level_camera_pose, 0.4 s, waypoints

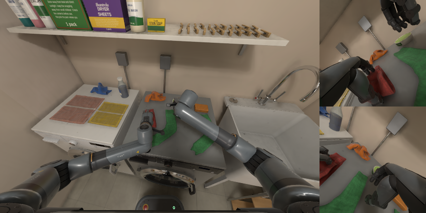R 109 519 468, -1 100 0, -2 0 100, 37, tips 16 20 123, 26 74 125, 6 74 125, -15 74 121. L -66 590 440, -3 91 41, 6 41 -91, 71, tips 17 -4 125, 27 -90 125, 6 -93 125, -16 -90 121. Base. Head 0 46. Camera 1477, 0 72 70, 100 0 0
R527630367499600500498500600037t500500500i500500500m500500500r500500500 L483648360497591541506541409071t500500500i500500500m500500500r500500500 B500500500 E500500

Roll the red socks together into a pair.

Ri500499500m500499500 L483650360498596528506529404057t500486499i499509500m500507500r501506500
